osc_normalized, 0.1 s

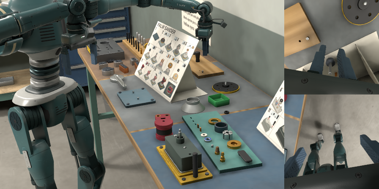R 392 -139 326, 0 0 -100, 0 -100 0, 110. L 390 646 153, 0 1 -100, 35 -94 -1, 24. Base. Camera 1523 -1123 832, -61 69 -39, 77 64 -6

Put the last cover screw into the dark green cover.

[0.000, 0.000, 0.000, 0.000, 0.000, 0.000, -1.00, 0.000, 0.000, 0.000, 0.000, 0.000, 0.000, 0.56, -0.116, 0.090, -0.021]
